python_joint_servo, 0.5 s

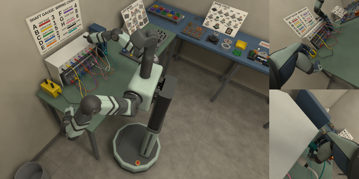R joints 120 5 7 62 66 -32 47, 588 -399 1077, 9 -9 -99, -11 -99 8, 7, tips 15 25 90, 15 51 92, 5 38 52, -8 37 46. L joints 156 33 -44 117 -61 -31 -64, 393 301 1101, 5 -41 -91, -68 66 -33, 13, tips 14 -21 90, 14 -58 91, 5 -36 63, -8 -34 56. Torso joints 809. Base. Camera -81 738 2106, 15 -60 -79, -93 -35 8
right.servo_j([2.089, 0.087, 0.124, 1.082, 1.146, -0.561, 0.825])
right.gripper.move(0.007)
right.move_thumb(0.015, 0.025, 0.090)
right.move_index(0.015, 0.051, 0.092)
right.move_middle(0.005, 0.038, 0.052)
right.move_ring(-0.008, 0.037, 0.046)
left.servo_j([2.714, 0.576, -0.774, 2.046, -1.073, -0.532, -1.120])
left.gripper.move(0.013)
left.move_thumb(0.014, -0.021, 0.090)
left.move_index(0.014, -0.058, 0.091)
left.move_middle(0.005, -0.036, 0.063)
left.move_ring(-0.008, -0.034, 0.056)
torso.move(0.809)
base.move(0.000, 0.000, 0.000)

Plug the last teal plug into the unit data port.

right.servo_j([2.119, 0.097, 0.144, 1.139, 1.152, -0.534, 0.848])
right.gripper.move(0.000)
right.move_thumb(0.017, 0.040, 0.083)
right.move_index(0.019, 0.035, 0.082)
right.move_middle(0.005, 0.038, 0.053)
left.servo_j([2.714, 0.578, -0.775, 2.045, -1.074, -0.534, -1.120])
left.move_thumb(0.015, -0.021, 0.090)
left.move_middle(0.005, -0.036, 0.062)
left.move_ring(-0.008, -0.034, 0.055)
